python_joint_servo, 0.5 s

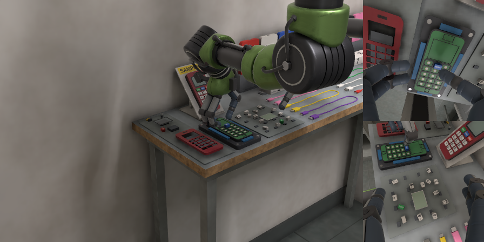R joints 3 -7 92 44 -111 -2, 414 -76 82, 31 65 -69, 95 -27 18, 126, tips 0 -75 146, 12 74 147, -12 74 147. L joints -8 -8 95 39 -76 102, 418 104 39, 0 0 -100, 17 -99 0, 43, tips 0 32 132, 12 -28 131, -12 -28 131. Torso joints 775. Base. Camera -349 811 534, 72 -54 -42, -61 -79 -3
right.servo_j([0.056, -0.122, 1.612, 0.762, -1.930, -0.028])
right.gripper.move(0.126)
right.move_thumb(0.000, -0.075, 0.146)
right.move_index(0.012, 0.074, 0.147)
right.move_middle(-0.012, 0.074, 0.147)
left.servo_j([-0.145, -0.135, 1.662, 0.679, -1.333, 1.784])
left.gripper.move(0.043)
left.move_thumb(0.000, 0.032, 0.132)
left.move_index(0.012, -0.028, 0.131)
left.move_middle(-0.012, -0.028, 0.131)
torso.move(0.775)
base.move(0.000, 0.000, 0.000)

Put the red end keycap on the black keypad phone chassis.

right.servo_j([0.058, -0.121, 1.609, 0.761, -1.929, -0.030])
right.gripper.move(0.120)
right.move_thumb(0.000, -0.067, 0.146)
right.move_index(0.012, 0.066, 0.147)
right.move_middle(-0.012, 0.066, 0.147)
left.servo_j([-0.128, -0.122, 1.653, 0.678, -1.324, 1.834])
left.gripper.move(0.028)
left.move_thumb(0.000, 0.020, 0.130)
left.move_index(0.012, -0.020, 0.131)
left.move_middle(-0.012, -0.020, 0.131)
